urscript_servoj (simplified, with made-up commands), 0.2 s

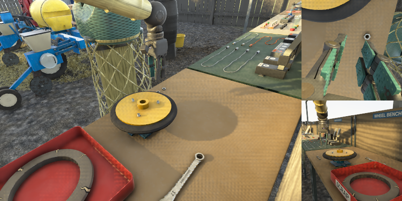R joints 98 26 64 119 -94 -67 -8, 573 20 141, 0 0 -100, -99 -16 0, 28. Torso joints 801. Base. Camera 1199 -282 462, -77 32 -55, 42 90 -7
servoj([1.7126, 0.4547, 1.1211, 2.0697, -1.6478, -1.1759, -0.1314])
rq_move(190)
set_torso([0.801])
set_base([0.000, 0.000, 0.0000])

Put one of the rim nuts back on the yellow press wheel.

servoj([1.6970, 0.3791, 1.1314, 2.1014, -1.6665, -1.1719, -0.1148])
rq_move(197)
set_base([0.000, 0.000, 0.0004])
